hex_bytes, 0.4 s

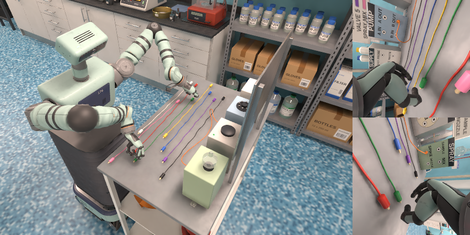R -180 831 621, -27 86 -43, 85 0 -53, 12, tips 15 22 90, 15 57 91, 5 36 62. L 111 830 1081, 28 86 43, -84 0 54, 13, tips 14 -22 90, 15 -57 92, 5 -37 62. Base. Camera 864, 1 68 73, 100 -1 0

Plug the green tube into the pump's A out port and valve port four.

85B80B8B180F7FD81FDCE7FE80D7FF8008008008008008008407EF86D7F78027F4DC67FD7F38007FF80C801800800800800800800
